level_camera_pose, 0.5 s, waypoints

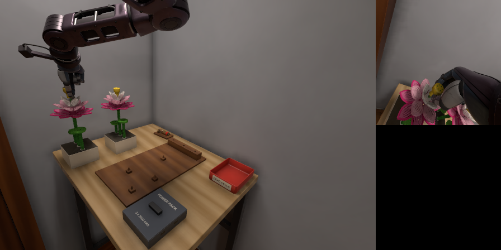R -365 154 575, -5 100 6, -44 -8 89, 5, tips 13 31 103, 20 52 105, 5 45 103, -8 36 47, -18 35 43. Base. Camera 402, 3 38 92, 100 -7 0
R409539394495600506456492589005t500500500i500500500m500500500r500500500l500500500 B500500500

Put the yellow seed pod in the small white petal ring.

R409538394492600504456493590000t501506498i498493498m500499500
